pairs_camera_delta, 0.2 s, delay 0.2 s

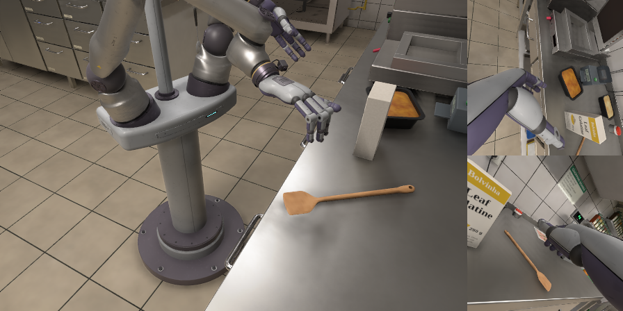R 162 -45 758, 27 93 23, 53 5 -84, 0, tips 71 105 88, 27 98 126, 6 102 133, -16 97 127. L 179 -318 942, 50 78 -37, -47 -11 -88, 106, tips 17 12 136, 28 -115 137, 6 -116 138, -18 -116 134. Camera 549, -2 -78 -63

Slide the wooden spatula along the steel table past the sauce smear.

R: position x=-12 y=-11 z=+3 rotation rx=+0.4 ry=-0.1 rz=+0.2 thumb thumb_x=+0 thumb_y=+0 thumb_z=+0 index index_x=+0 index_y=+0 index_z=+0 middle middle_x=+0 middle_y=+0 middle_z=+0 ring ring_x=+0 ring_y=+0 ring_z=+0 | L: position x=+0 y=+0 z=+0 rotation rx=+0.0 ry=+0.0 rz=+0.0
